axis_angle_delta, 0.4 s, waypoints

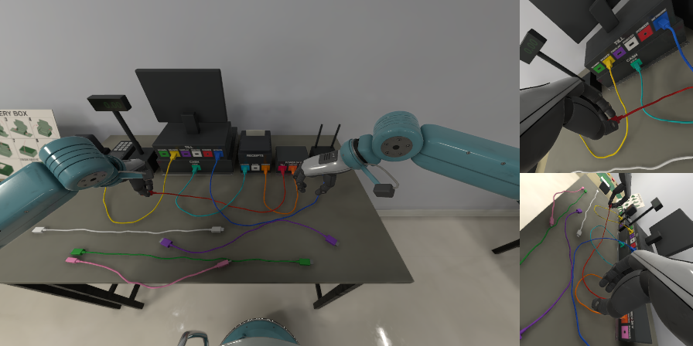R 442 -139 153, 9 -3 -100, 34 94 0, 24, tips 16 28 124, 21 66 126, 4 66 125. L 459 324 129, -2 3 -100, -95 -32 1, 6, tips 16 -37 124, 22 -57 125, 4 -58 125. Base. Head 0 46. Camera 146 -1 519, 70 0 -71, 0 -100 0

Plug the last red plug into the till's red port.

right position: 0.1 0.0 0.0; gripper: 2.4; thumb: 0.1 0.0 0.0; index: 0.0 0.0 0.0; middle: 0.0 0.1 0.0
left position: 0.1 0.0 0.0; rotation: 0.50 -0.86 -0.08 0.1; gripper: 0.0; thumb: 0.1 -1.5 -0.5; index: -0.1 1.0 -0.4; middle: 0.0 0.7 -0.3
base: -3.4 -1.7 0.0
head: 0.1 0.0
